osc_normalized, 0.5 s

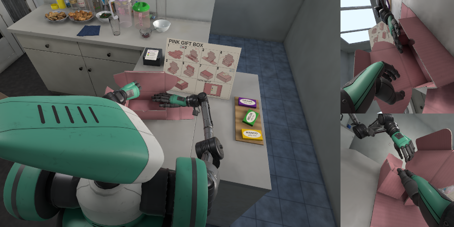R 615 -94 806, -4 56 -83, 16 82 55, 29, tips 55 104 74, 26 143 97, 4 153 102, -18 144 98, -40 123 85. L 626 96 929, 77 36 -53, -42 91 0, 38, tips 15 -19 124, 21 -73 125, 4 -73 125, -13 -73 121, -28 -75 109. Base. Camera -133 -155 1672, 64 3 -76, 7 -100 2

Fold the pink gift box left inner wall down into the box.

[0.000, 0.000, 0.000, 0.000, 0.000, 0.000, 0.37, -0.008, 0.003, -0.005, 0.000, 0.000, 0.000, 0.000, 0.000, 0.000, 0.000, 0.000, 0.000, 0.000, 0.000, 0.000, -0.076, 0.302, 0.094, -0.306, 0.335, -0.134, -0.14, 0.000, 0.031, 0.000, 0.000, -0.024, 0.000, 0.000, -0.032, 0.000, 0.000, -0.024, 0.000, 0.000, -0.028, 0.001, 0.000, 0.000, 0.000]
